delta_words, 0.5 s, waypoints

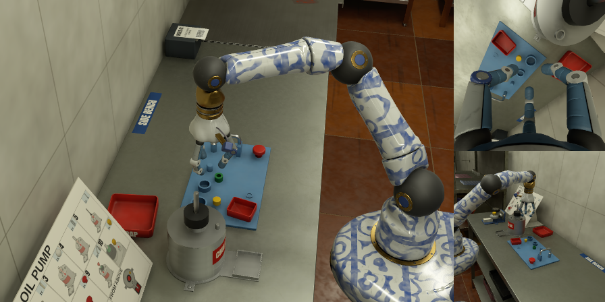R -20 954 1063, 0 100 -1, -100 0 5, 46, tips 0 -30 147, 27 16 147, -28 16 147. Base. Camera 1159, 2 65 76, 100 -2 0

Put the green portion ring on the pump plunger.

R right 15 down 51 away 83 tipaway 1 ccw 22 close 20t500510497i488493496m512493496 B501501500
